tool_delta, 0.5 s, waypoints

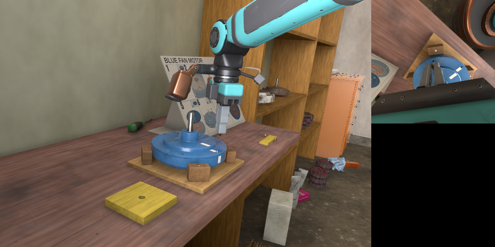R 106 198 725, 0 100 0, 27 0 -96, 7. Camera 297, 2 26 97, 100 -7 0

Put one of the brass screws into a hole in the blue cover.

R501501508500500500493
